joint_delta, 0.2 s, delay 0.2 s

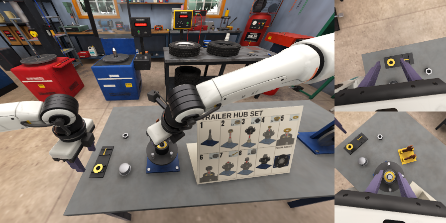R joints 113 20 -110 121 -97 60 68, 404 9 961, 30 22 -93, 58 -81 0, 50. L joints 101 59 -108 126 -97 92 153, 366 301 911, 1 24 -97, 100 -5 0, 70. Torso joints 363. Base. Camera 153 -4 1338, 74 -3 -67, -5 -100 0

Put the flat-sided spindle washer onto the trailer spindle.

R583557550494598553481500 L432486464483422442512482 B500500500
